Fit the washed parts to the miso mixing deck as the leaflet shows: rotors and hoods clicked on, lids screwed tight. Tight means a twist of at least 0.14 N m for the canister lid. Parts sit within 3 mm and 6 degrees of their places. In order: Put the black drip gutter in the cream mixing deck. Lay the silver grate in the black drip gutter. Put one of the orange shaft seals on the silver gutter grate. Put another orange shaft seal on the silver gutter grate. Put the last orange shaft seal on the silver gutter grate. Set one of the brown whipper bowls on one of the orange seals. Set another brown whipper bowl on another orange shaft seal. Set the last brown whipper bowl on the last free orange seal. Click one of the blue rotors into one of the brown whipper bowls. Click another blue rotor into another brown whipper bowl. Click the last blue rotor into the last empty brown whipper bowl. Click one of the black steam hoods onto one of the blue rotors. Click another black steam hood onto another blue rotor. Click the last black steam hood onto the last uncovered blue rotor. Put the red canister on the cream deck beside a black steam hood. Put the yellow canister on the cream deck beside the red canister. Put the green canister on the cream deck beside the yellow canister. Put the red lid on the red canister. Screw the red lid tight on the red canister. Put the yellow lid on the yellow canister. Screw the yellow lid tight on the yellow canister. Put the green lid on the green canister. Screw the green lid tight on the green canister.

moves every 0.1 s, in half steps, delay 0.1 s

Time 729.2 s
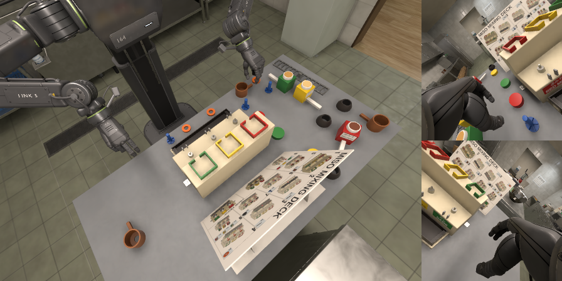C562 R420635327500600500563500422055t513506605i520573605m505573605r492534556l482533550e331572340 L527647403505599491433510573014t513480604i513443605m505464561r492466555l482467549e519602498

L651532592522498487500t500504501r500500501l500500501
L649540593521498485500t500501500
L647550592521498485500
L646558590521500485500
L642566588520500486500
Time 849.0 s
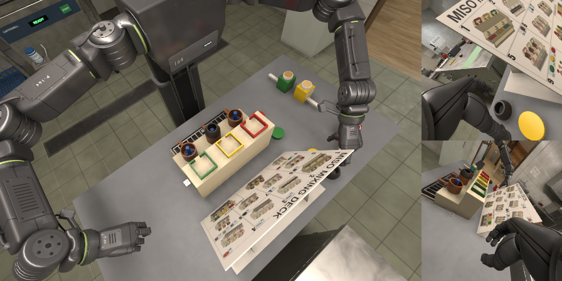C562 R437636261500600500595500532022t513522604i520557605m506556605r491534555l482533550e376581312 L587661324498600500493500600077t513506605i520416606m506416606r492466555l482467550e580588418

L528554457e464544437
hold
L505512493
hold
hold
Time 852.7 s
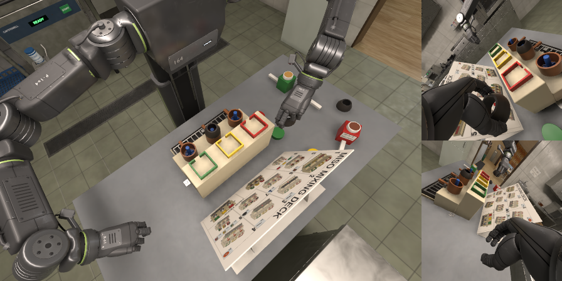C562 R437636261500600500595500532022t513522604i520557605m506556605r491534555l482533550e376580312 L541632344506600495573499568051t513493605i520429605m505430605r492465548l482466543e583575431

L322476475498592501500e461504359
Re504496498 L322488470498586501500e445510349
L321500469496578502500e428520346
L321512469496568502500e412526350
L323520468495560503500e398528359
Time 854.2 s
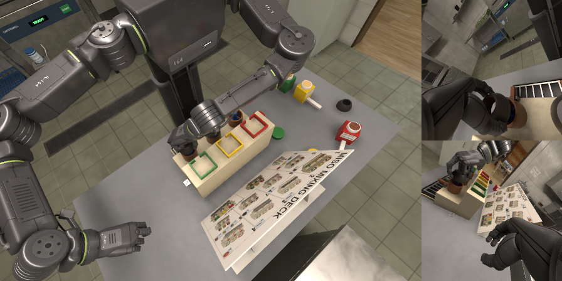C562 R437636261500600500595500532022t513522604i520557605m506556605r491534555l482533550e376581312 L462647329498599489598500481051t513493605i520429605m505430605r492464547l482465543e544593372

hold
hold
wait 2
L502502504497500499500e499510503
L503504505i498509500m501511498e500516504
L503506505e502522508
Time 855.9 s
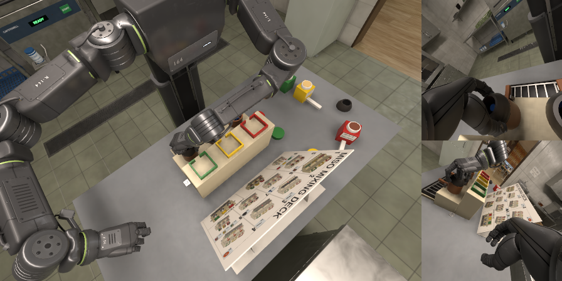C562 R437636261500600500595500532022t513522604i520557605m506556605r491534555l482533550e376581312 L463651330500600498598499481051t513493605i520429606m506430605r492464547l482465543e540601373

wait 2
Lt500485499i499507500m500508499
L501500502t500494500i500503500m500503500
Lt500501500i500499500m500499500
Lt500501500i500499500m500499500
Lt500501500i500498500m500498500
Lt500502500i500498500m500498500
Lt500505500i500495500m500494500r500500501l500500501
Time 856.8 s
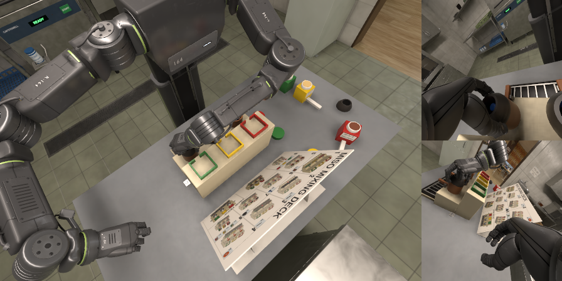C562 R437636261500600500595500532022t513522604i520557605m506556605r491534555l482533550e376581312 L463652330500600499598499481055t513496605i520427606m506428605r492464547l482465543e539601372

Lt500505500i500495500m500494500
Lt500503500r500502505l500502504
Lm499498500r500501504l500501503
L500490504t500505500i500494500m499494500l501502503
L500472504i500494500r500500502l501501502
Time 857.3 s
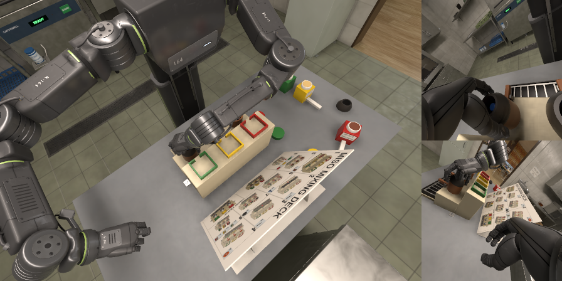C562 R437636261500600500595500532022t513522604i520557605m506556605r491534555l482533550e376581312 L463652330500600499598499481066t513500605i520422606m506422605r492466552l482467546e539601372

L502452504t500505500m500495500l501501502
L504434504500498500500r500500502
L521432512500494500500l500500501
L546438522500486500500r500500502l500500501e556464523
L584448534500476500500e586466547
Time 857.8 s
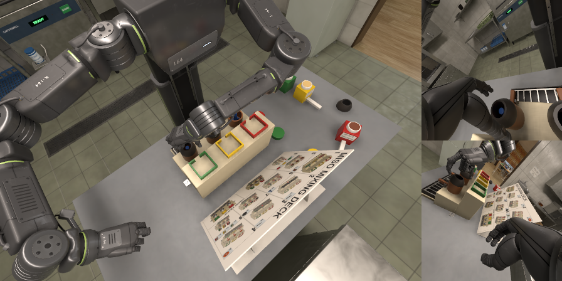C562 R437636261500600500595500532022t513522604i520557605m506556605r491534555l482533550e376581312 L464641330500600499599499483077t513506605i520416606m505416605r492466554l482468549e542597372

L617450547500468500500l500500501e610466573
L639452556501462502500e624472601
L653454560501458502500e623472622
L656460563503456501500
L659466564502456499500
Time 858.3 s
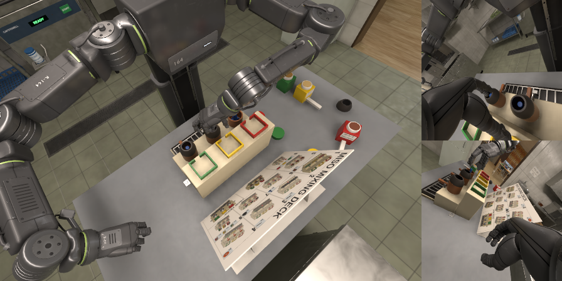C562 R437636261500600500595500532022t513522604i520557605m506556605r491534555l482533550e376581312 L490631340500600498600500507077t513506605i520416606m505416605r492466555l482468550e564590388

L662474565502456499500
L664482564502456499500e567482661
L665490565502454499500
L665498565502454499500
L662508565502454499500
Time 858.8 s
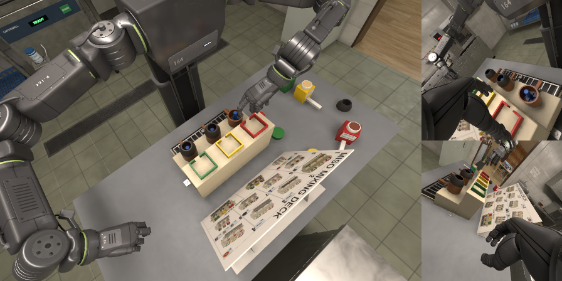C562 R437636261500600500595500532022t513522604i520557605m506556605r491534555l482533550e376581312 L523627352500600498592500539077t513506605i520416606m505416605r492466555l482468550e581586420

L662518565503454501500
L662526565503456501500
L664536564502456499500e488490615
L661544563502456499500
L658552562502456499500
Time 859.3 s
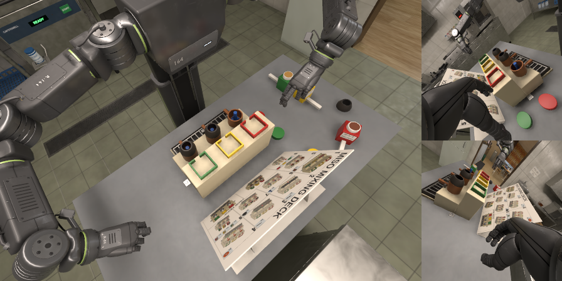C562 R437636261500600500595500532022t513522604i520557605m506556605r491534555l482533550e376581312 L556631365500600499576501565077t513506605i520416606m505416605r492466555l482468550e582586450

L656560561502456499500
L653568560501456497500
L650574559501458497500
L648582558501460497500
L643588558501460497500
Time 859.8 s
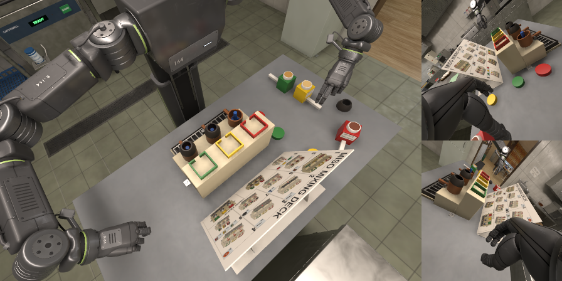C562 R437636261500600500595500532022t513522604i520557605m506556605r491534555l482533550e376581312 L584642375499600499555501584077t513506605i520416606m505416605r492466555l482468550e579586463

L640594557499460498500
L635596556499462498500
L627598553501464497500e505534464
L609586544501468497500
L582568535501476497500
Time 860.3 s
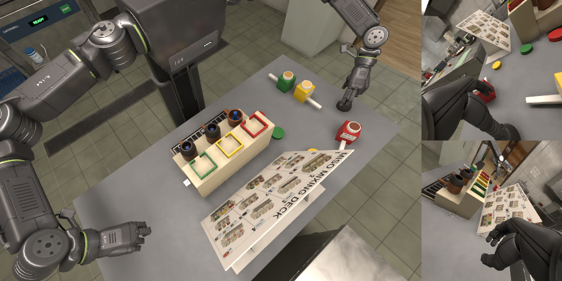C562 R437636261500600500595500532022t513522604i520557605m506556605r491534555l482533550e376581312 L615663387499600499528501596077t513506605i520416606m505416605r492466555l482468550e579592461

L552546523501484497500
hold
hold
hold
hold
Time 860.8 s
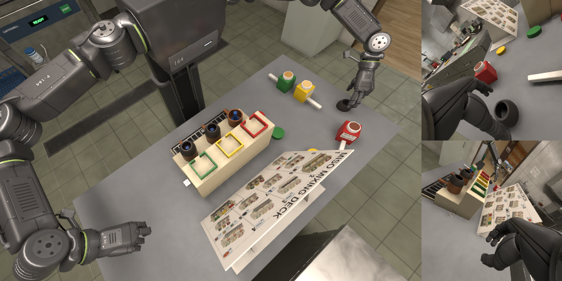C562 R437636261500600500595500532022t513522604i520557605m506556605r491534555l482533550e376581312 L624670390500600499519501598077t513506605i520416606m505416605r492466555l482468550e579596456

hold
L499514498t500496500i500504500m500505500
L500528496502500499500
L500546496t500496500i500504500
L500554496t500497500i500504500m500505500
L499550498t500496500i500504500m500505500
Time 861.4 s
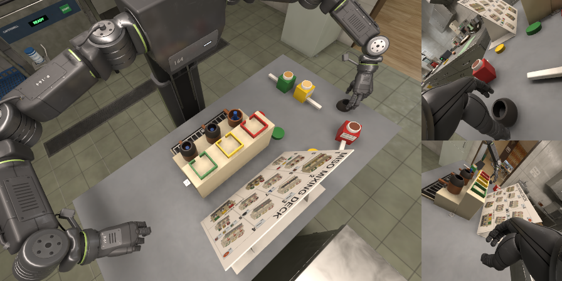C562 R437636261500600500595500532022t513522604i520557605m506556605r491534555l482533550e376581312 L624674390500600500519500598069t513502605i520420606m505421605r492466555l482468550e579599454

L498540501m500505500
Lt500497500i500504500m500505500
L499510503t500497500m500505500
Lt500497500i500504500m500505500
Lt500497500i500504500m500505500
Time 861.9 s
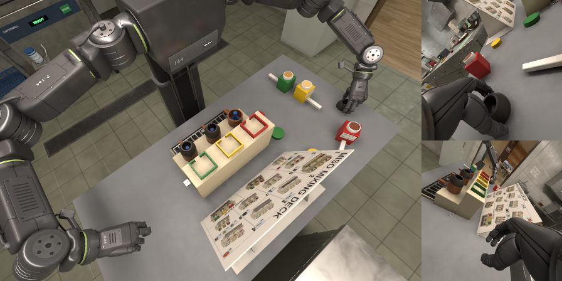C562 R437636261500600500595500532022t513522604i520557605m506556605r491534555l482533550e376581312 L624682390500600500519500598058t513497605i520426606m505428605r492466555l482468550e578603450

Lt500497500i500504500m500505500
Lt500502500i500504500m500500499
Li500504500m500499500
Lt500501500i500499500m500501500
L498490501t500491500i500501500m500505500
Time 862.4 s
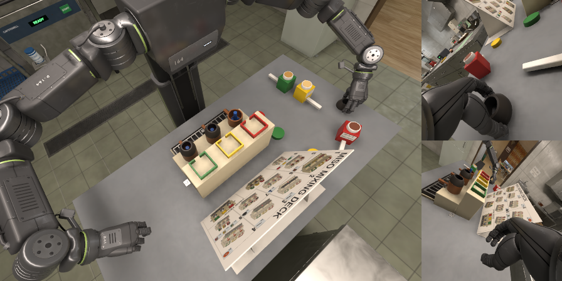C562 R437636261500600500595500532022t513522604i520557605m506556605r491534555l482533550e376581312 L624682390500600500519500598055t513498605i520431606m505430605r492466555l482468550e578603450

L496476502500502500500t500484499i499505499m500508498r500500497l500500498
L484458504499506498500t501480499i499509499m500509498l501500498
L460446509499510498500t501483499m500510498
L428432513499518498500t501481498i499510499m500511498r500500498l501499498
L396418516499528498500r499500498
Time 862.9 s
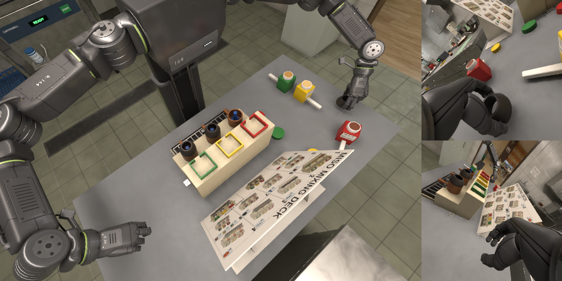C562 R437636261500600500595500532022t513522604i520557605m506556605r491534555l482533550e376581312 L620675390501600500523500597050t513495605i520431605m505433605r492466553l483468548e579600455

L371408515499536498500r499500498l500500498
L357404513499540498500r500500498l500500498
L348406509499542498500
L343410503497544499500t500481498r500499498l500500498
L339418495497546499500
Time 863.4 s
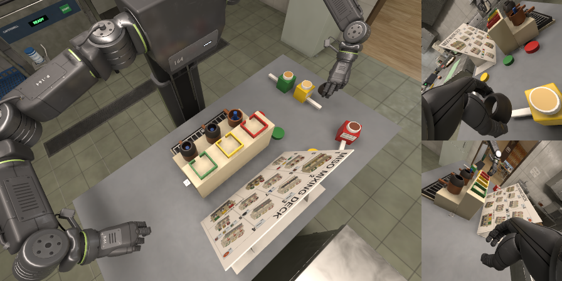C562 R437636261500600500595500532022t513522604i520557605m506556605r491534555l482533550e376581312 L594657392504600499546499589050t513495605i520431605m505433605r492466550l482467545e575587472

L336424490497548499500
L335434482497548499500r500499498l500499499
L333442474497550499500
L331452466497550499500e523514457
L331464457497552499500e535524427
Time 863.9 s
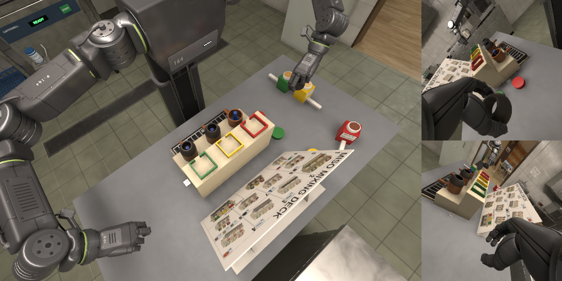C562 R437636261500600500595500532022t513522604i520557605m506556605r491534555l482533550e376581312 L560643388506600496573499568050t513495605i520431605m505433605r492464547l482466543e573583477

L332476450496552500500e541530394
L332486441496552500500
L335498433496552500500
L338508426496550500500
L352516427496546500500
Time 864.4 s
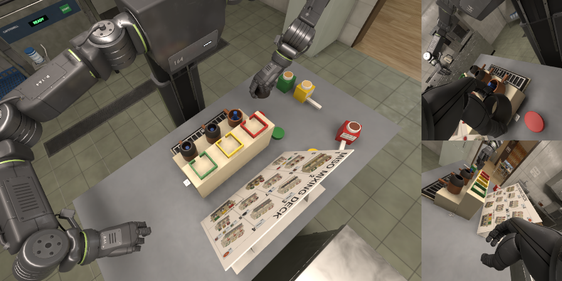C562 R437636261500600500595500532022t513522604i520557605m506556605r491534555l482533550e376581312 L527639376505600492593499538050t513495605i520431605m505433605r492464547l482466543e581590455

L373520434496540500500
L405522449496530500500
L442524469
L470528486496508502500e489516465
L489532496
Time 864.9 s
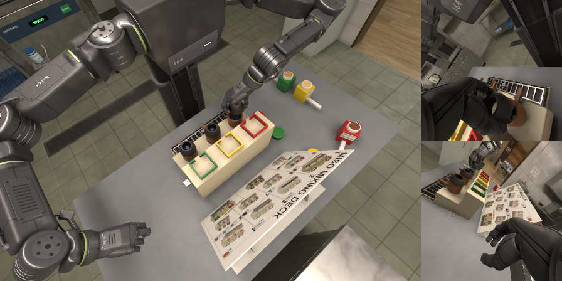C562 R437636261500600500595500532022t513522604i520557605m506556605r491534555l482533550e376581312 L506644364503599489599499516050t513495604i520431605m505433605r492464547l482466543e579599424

L496528502
hold
hold
hold
hold
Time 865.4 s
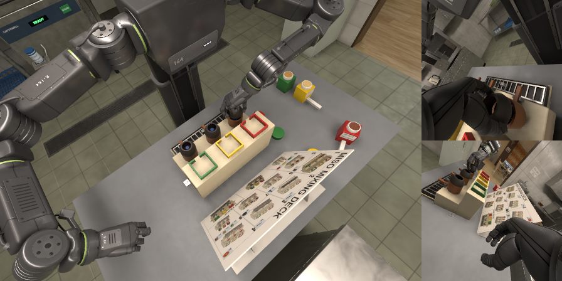C562 R437636261500600500595500532022t513522604i520557605m506556605r491534555l482533550e376581312 L505648364502599488599499515050t513495604i520431605m505433605r492464547l482466543e578601423

hold
L503502501497500499500
L503504501496500500500
L502508499
L501510502
L501508506
L500506509500500500500
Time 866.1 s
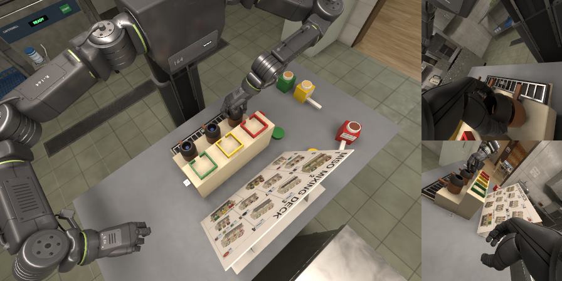C562 R437636261500600500595500532022t513522604i520557605m506556605r491534555l482533550e376581312 L505649363502599486599500515050t513495604i520431605m505433605r492464547l482466543e578602424

L499504507507500501500
L499504503517500503500
L499506498520500504500
L500510496517500503500
L501510497
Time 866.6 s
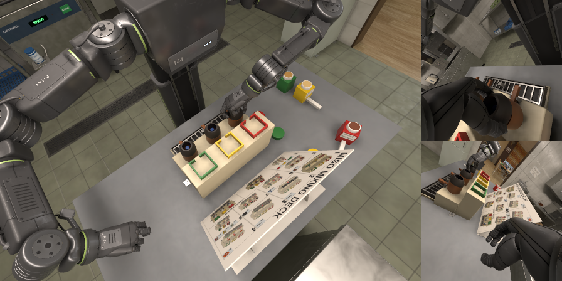C562 R437636261500600500595500532022t513522604i520557605m506556605r491534555l482533550e376581312 L505651364501600493599500515050t513495604i520431605m505433605r492464547l482466543e578602422

L500506500505500502500
L501504502
hold
hold
Lt501483499i500507499m500508498l500499500
